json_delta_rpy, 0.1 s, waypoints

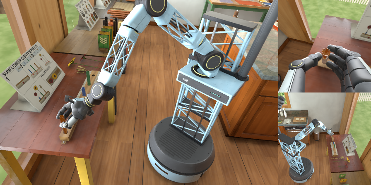R 866 -346 124, 56 -48 -67, -65 -76 0, 18, tips 0 -20 175, 30 17 177, 0 21 178, -30 17 177. Base. Camera 1142 337 881, -61 -48 -63, -66 75 7

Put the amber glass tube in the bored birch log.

{"arm": {"position": {"x": -6.8, "y": -1.8, "z": 24.3}, "rotation": {"roll": 0.1, "pitch": 0.1, "yaw": 0.4}, "grip": 0.02, "thumb": {"thumb_x": 0.0, "thumb_y": 2.3, "thumb_z": -0.6}, "index": {"index_x": 0.0, "index_y": 0.4, "index_z": 0.8}, "middle": {"middle_x": 0.0, "middle_y": -4.0, "middle_z": -1.0}, "ring": {"ring_x": 0.0, "ring_y": 0.7, "ring_z": 0.8}}, "base": {"forward": -0.1, "left": 0.0, "turn_left": 0.0}}
